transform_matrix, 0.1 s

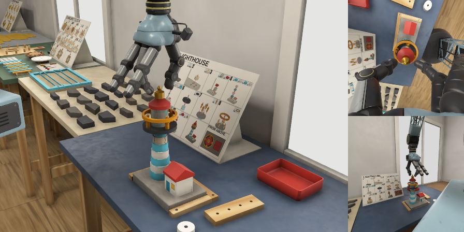R 465 -276 294, 0 0 -100, -98 19 0, 42, tips 0 -34 176, 30 123 159, 0 31 178, -30 123 159. Camera -281 -840 576, 76 53 -37, 57 -82 0
matrix: -0.190 -0.982 0.000 0.465 -0.982 0.190 0.001 -0.276 -0.001 0.000 -1.000 0.294; gripper: 0.042; thumb: 0.000 -0.034 0.176; index: 0.030 0.123 0.159; middle: 0.000 0.031 0.178; ring: -0.030 0.123 0.159

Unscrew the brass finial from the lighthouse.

matrix: -0.190 -0.982 0.002 0.464 -0.982 0.190 0.001 -0.275 -0.001 -0.002 -1.000 0.280; index: 0.030 0.125 0.157; ring: -0.030 0.125 0.157
